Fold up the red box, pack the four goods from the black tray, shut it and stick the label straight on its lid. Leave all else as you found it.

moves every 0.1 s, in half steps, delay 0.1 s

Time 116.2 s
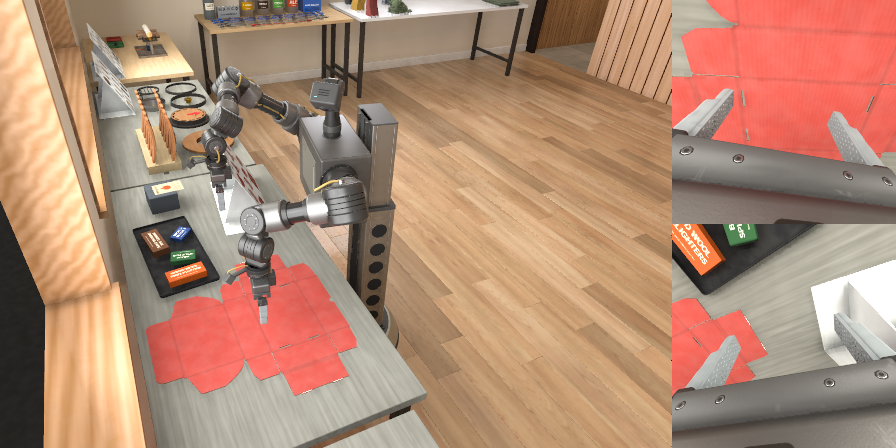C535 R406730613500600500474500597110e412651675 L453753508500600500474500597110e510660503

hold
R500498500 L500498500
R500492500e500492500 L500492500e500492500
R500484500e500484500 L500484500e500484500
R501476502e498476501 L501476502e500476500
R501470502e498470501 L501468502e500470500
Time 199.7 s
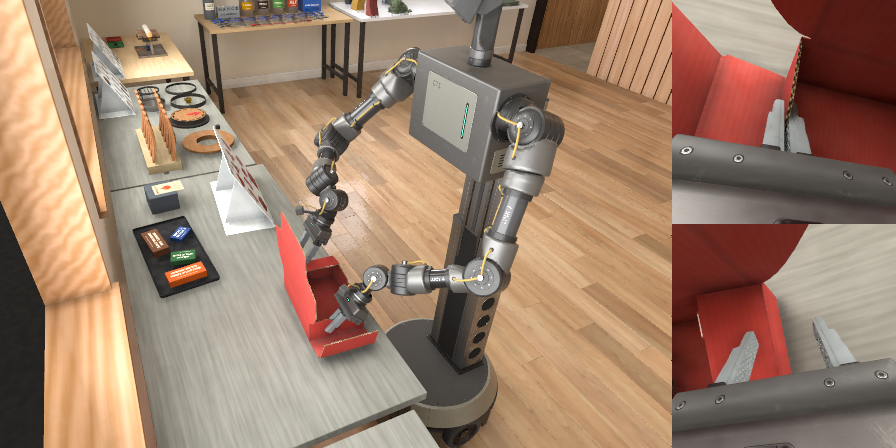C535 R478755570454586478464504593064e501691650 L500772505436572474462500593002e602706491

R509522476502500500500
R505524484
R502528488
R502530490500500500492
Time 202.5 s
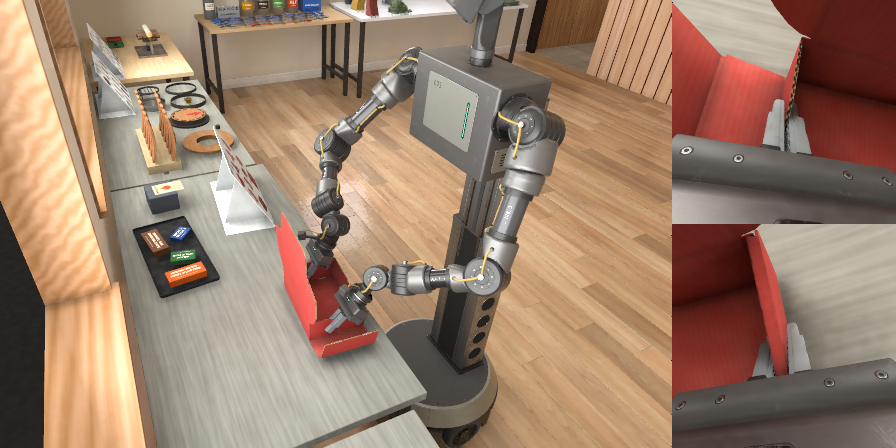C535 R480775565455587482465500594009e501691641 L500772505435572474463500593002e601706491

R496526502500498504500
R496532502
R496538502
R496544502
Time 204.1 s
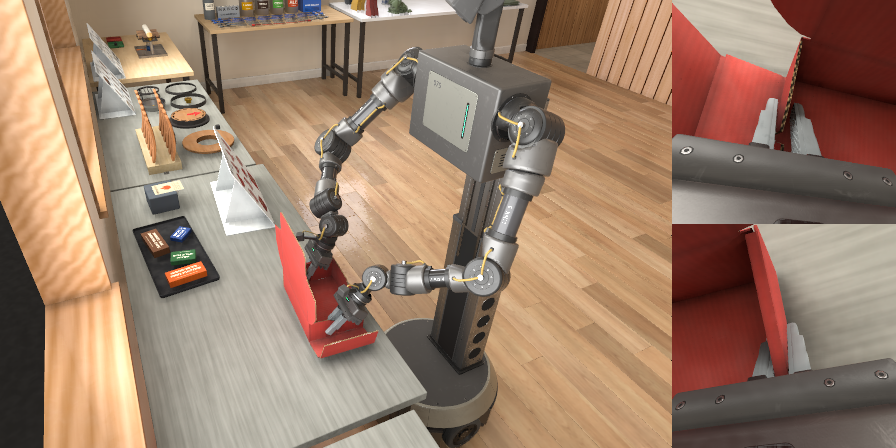C535 R480776565457588483464500593009e502691641 L500772504436572474462500593016e601705491

R496524502498502512500 L528432511
L532432511500500498486
L546454502502500494500e533488465
L563480487504502488500
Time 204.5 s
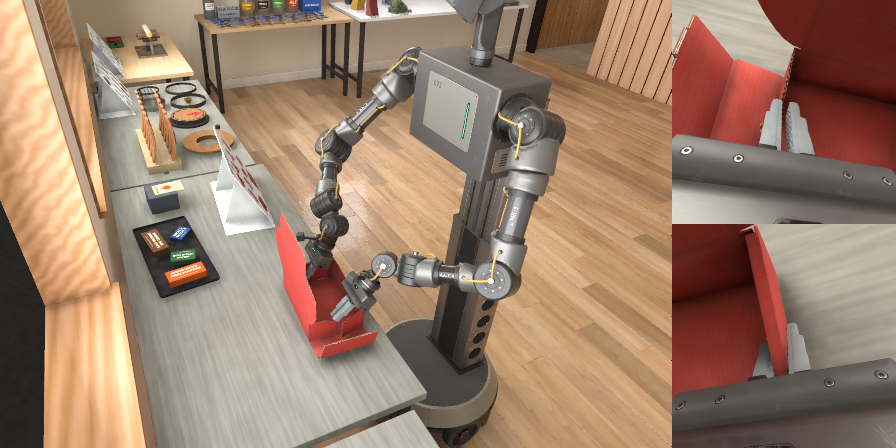C535 R480776565456588483464500593009e502691641 L505762506435572474462500593007e607704486

L575500475505502484500
L577504473505502484500
L555526482504502488500
L522552493
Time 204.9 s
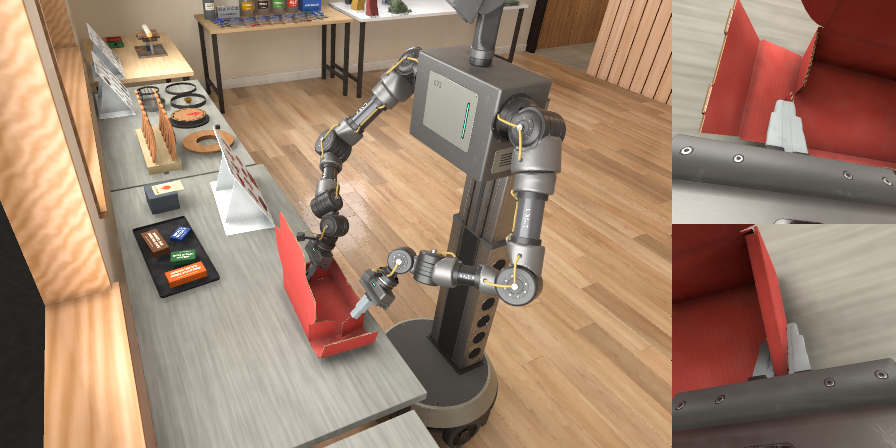C535 R480776565455588483464500593009e502691641 L521757503442578477464500593000e620702479

L481548515504500492500
L451524536505500486500
L438504546507500482500
L446502546507500482500
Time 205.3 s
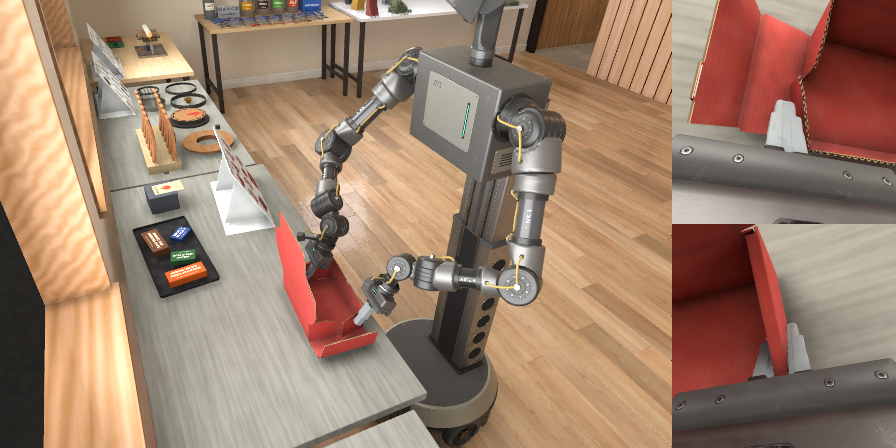C535 R480776565455588483464500593009e502691641 L520765506447583480464500593000e618705485

L470500547507500482500
L492500552507500484500
L510502548507500484500
L518504541505500486500
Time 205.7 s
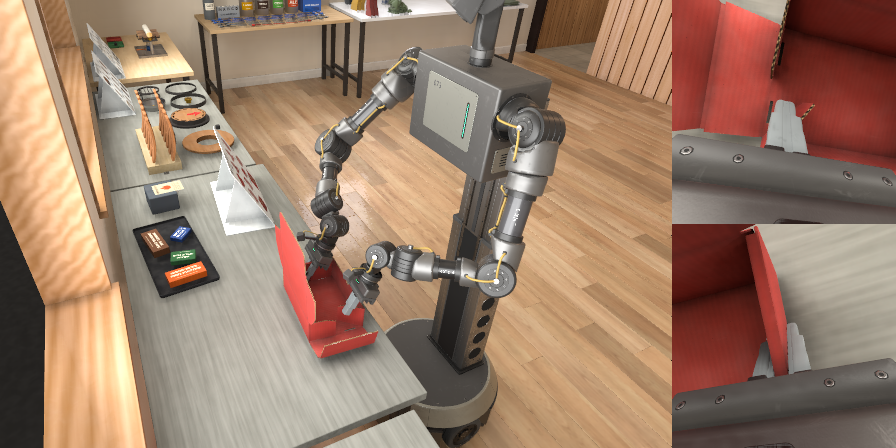C535 R480776565455588483464500593009e502691641 L514764516458589484464500593000e609710498

L517504529502500490500
L513502517
L495478484500500504500
L474452449495500514500
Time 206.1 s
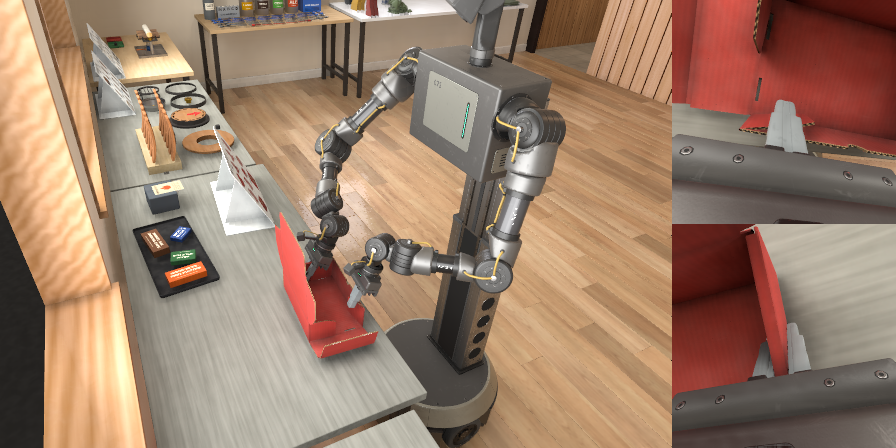C535 R480776565455588483464500593009e502691641 L518765522464592486464500593000e610713505

L475448415491500522500e515478431
L488462395489500528500
L499476384491500528500
L503482384495502526500
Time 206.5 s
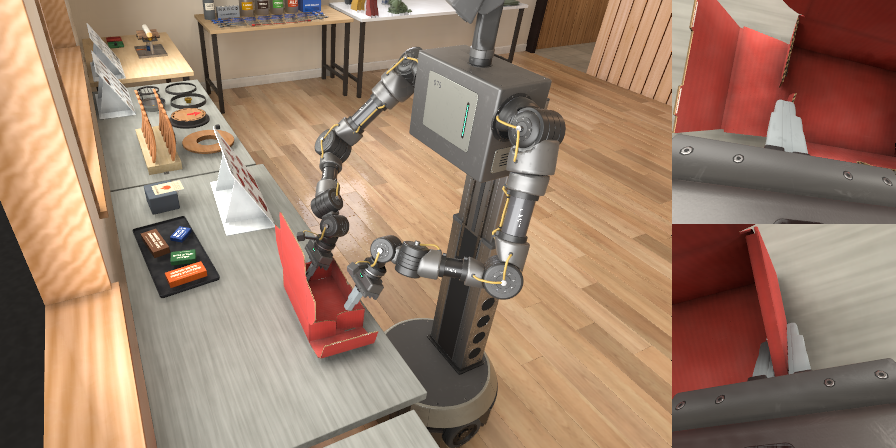C535 R480776565455588482464500593009e502691641 L515755508451585481464500593000e614708492

L504492388503508518500e555466438
L508500392512512512500e546464444
L510510402518512509500
L509516414522512507500
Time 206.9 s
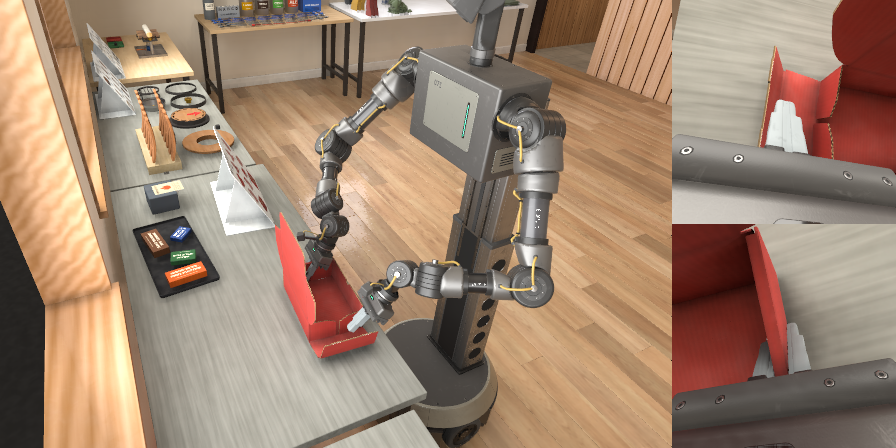C535 R480776565455588483464500593009e502691641 L516752487440578483467496594000e624701477

L506524448528506503500
L503530484536500501500
L500536506538498502500
L498538508540498500500
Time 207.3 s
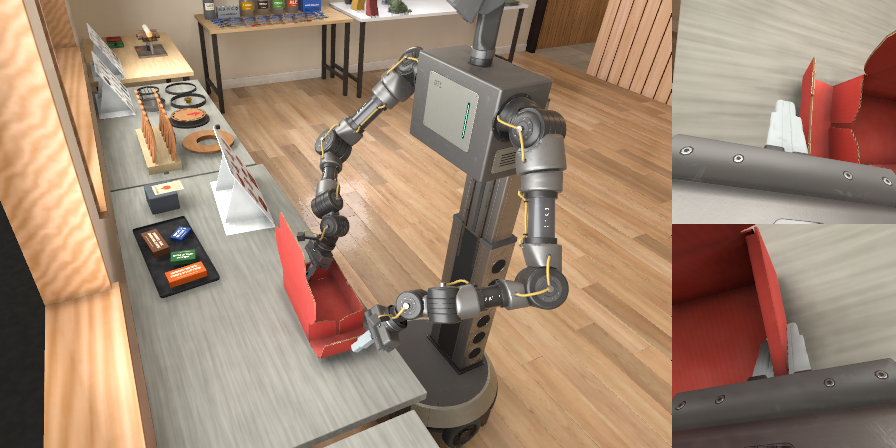C535 R480776565455588483464500593009e502691641 L519757473436576503473474593000e626696471

L498538508540496500500
L498538508538496500500
L485544521530498499500
L467546533522498501500
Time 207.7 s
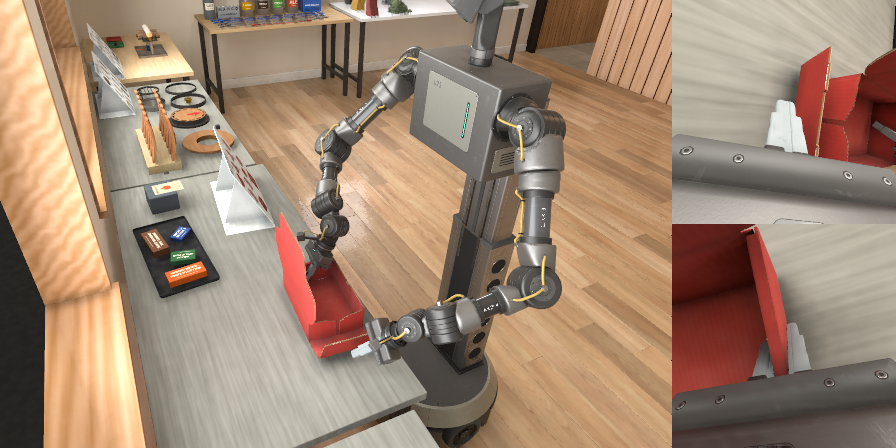C535 R480776565455587483464500593009e502691641 L519764475435572523471449581000e622697472

L469534531
L483516513
L496504502500500498500
hold
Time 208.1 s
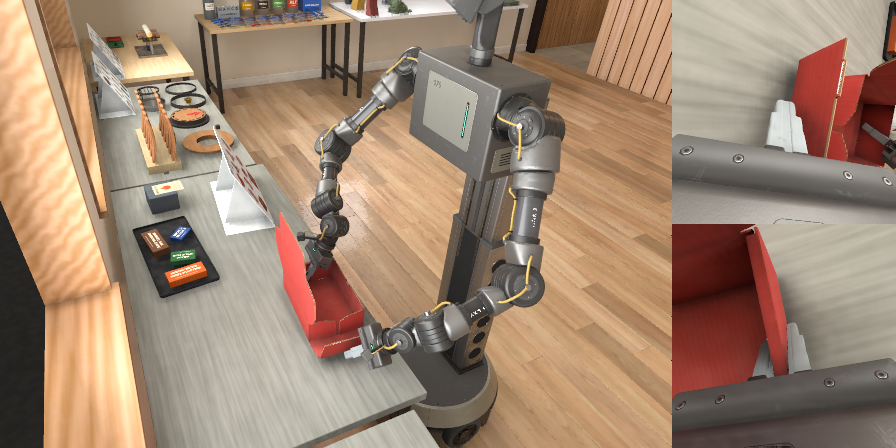C535 R480776565455588483464500593009e502691641 L514770480434569529471441576000e615699476

hold
hold
hold
L494504498
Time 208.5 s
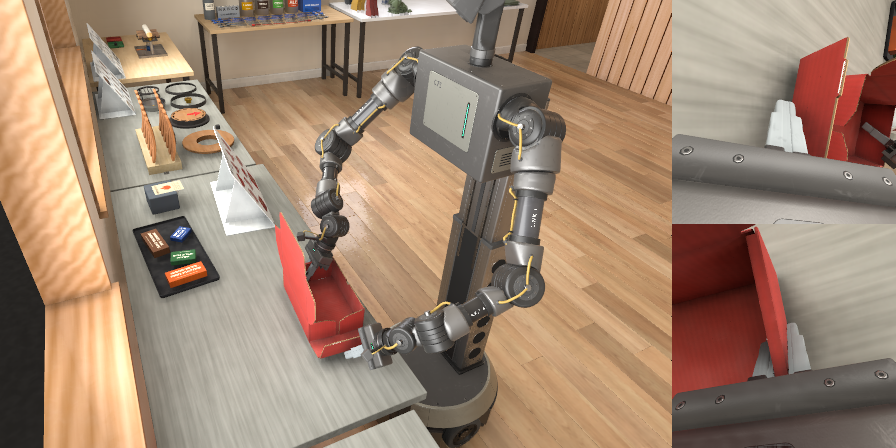C535 R480776565455587483464500593009e502691641 L515771480435570529471441575000e615699476

hold
hold
hold
L486510507
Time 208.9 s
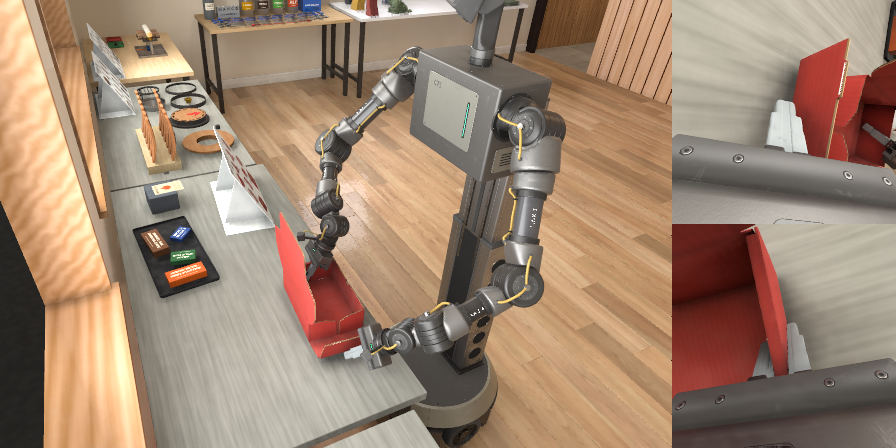C535 R480776565455587483464500593009e502691641 L514771480435570529471441575000e614699476

L475514515
L475500521498500498500
L483480521494500496500
L487462527486500493500
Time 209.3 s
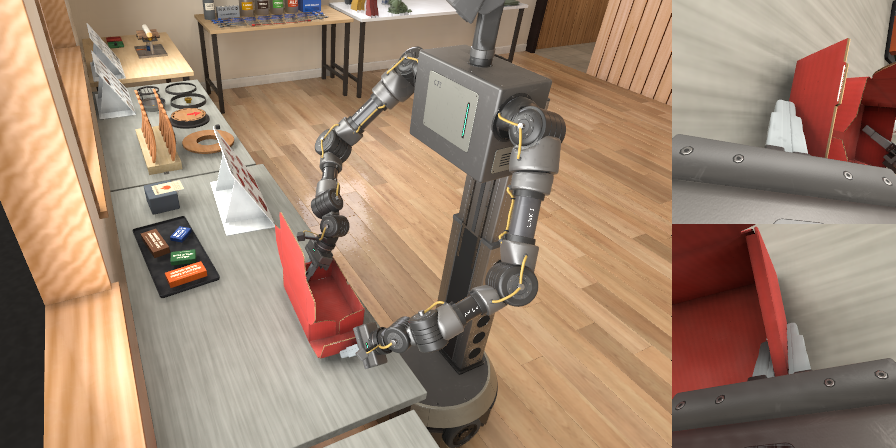C535 R480776565455588483464500593009e502691641 L511772482435570529471442576000e612700478

L485454531476500489518
L483456533469500487500
L481460533465500487538
L481466533465500487500
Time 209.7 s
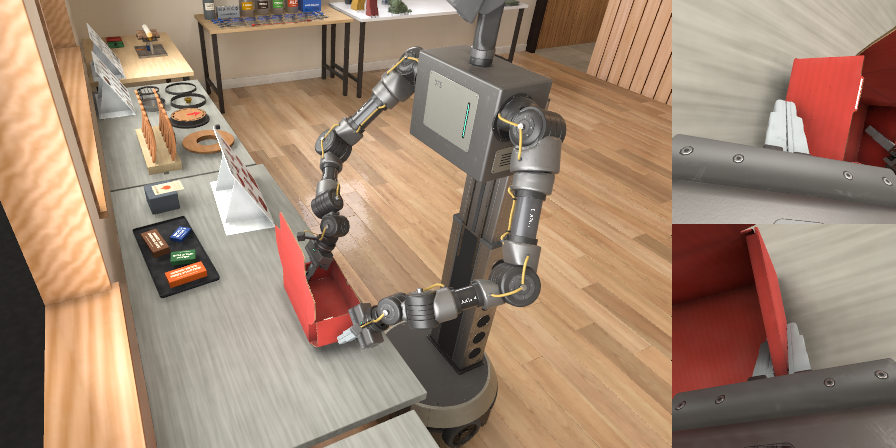C535 R480776565455587483464500593009e502691641 L509763488440578517467456584007e613700478

L481472535465500487537
L480480537465500485500
L480486541465500485512
L476496547470500489500
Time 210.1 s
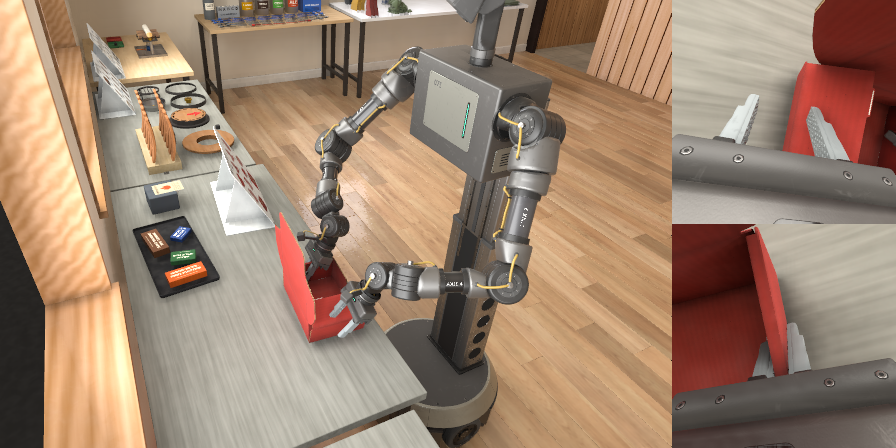C535 R480776565455587483464500593009e502691641 L506756495448585496464482592058e606701481

L476506553478500491503e453498522
L480514545488500494500e461498514
L485520531496500498503e476498511
L489524522
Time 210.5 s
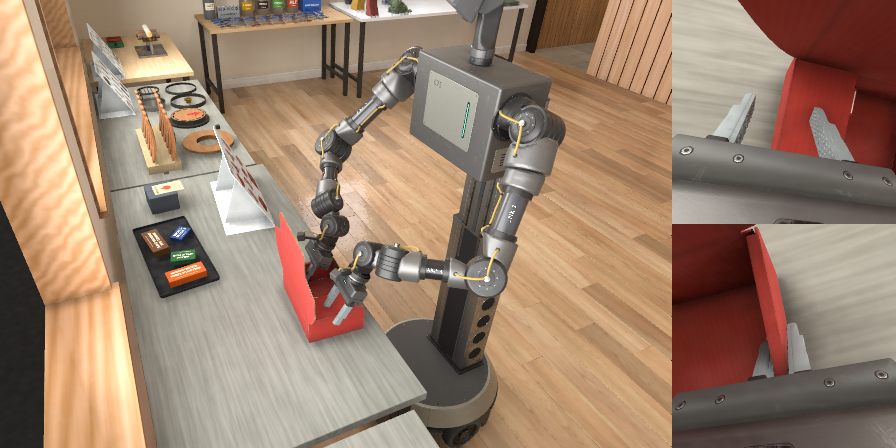C535 R480776565455587483464500593009e502691641 L503756504453586482463499593064e597701486

L489524516
L492528512
L492532508500502498492
L494536506
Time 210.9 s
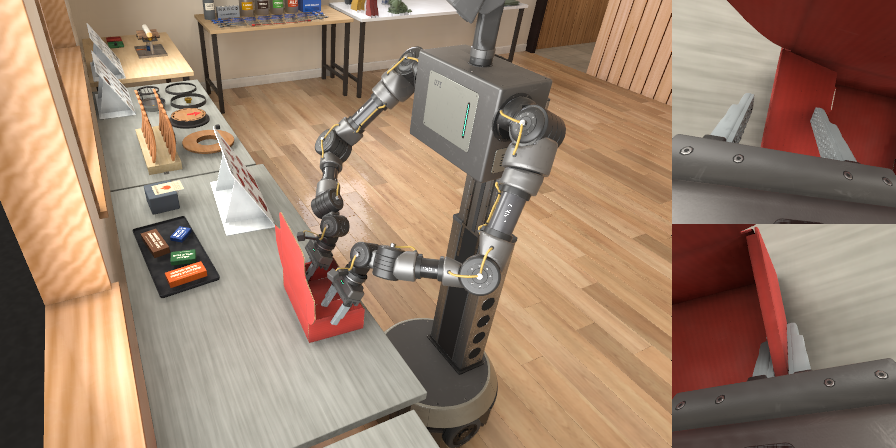C535 R480776565455587483464500593009e502691641 L501761508453586482463500593067e595701487

L496536502500500500482
L498532498
L498530492500500500487
L498526490
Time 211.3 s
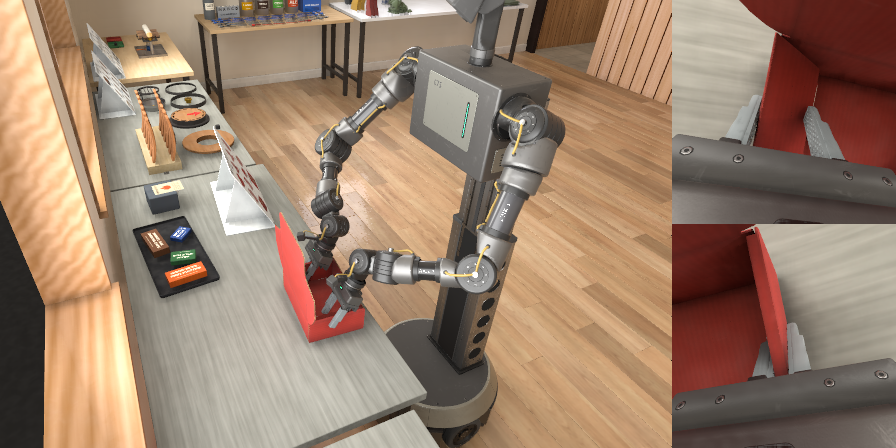C535 R480776565455587483464500593009e502691641 L501767509453586482463500593050e594701488

L500524492500500498490
L500518490500500498486
L500518490502500500490
L500518488502500500490
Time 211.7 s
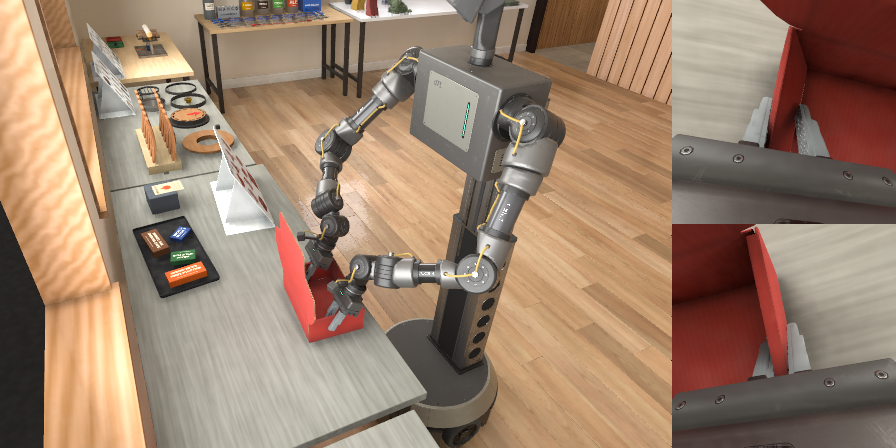C535 R480776565455587483464500593009e502691641 L501770507453586481464500593027e594701488

L502518488500500498490
L500522490500500498490
L500526492500500498491
L498534494
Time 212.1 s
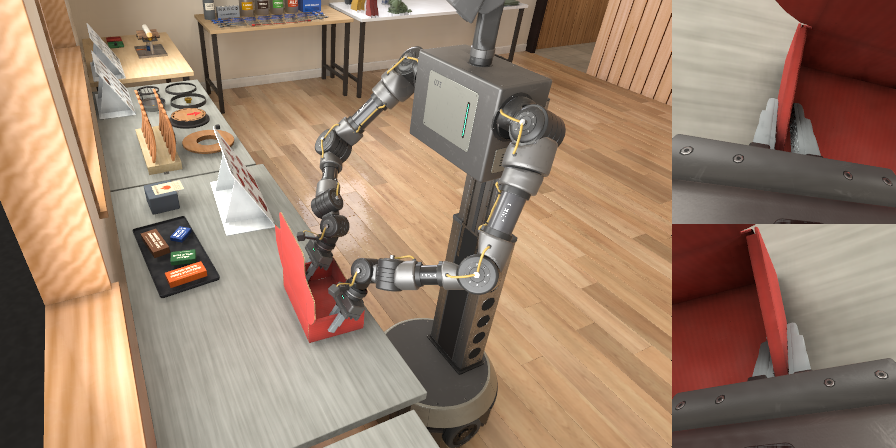C535 R480776565455587483464500593009e502691641 L502772506453586482464500593014e595701487

L498542498
L498536498
hold
hold
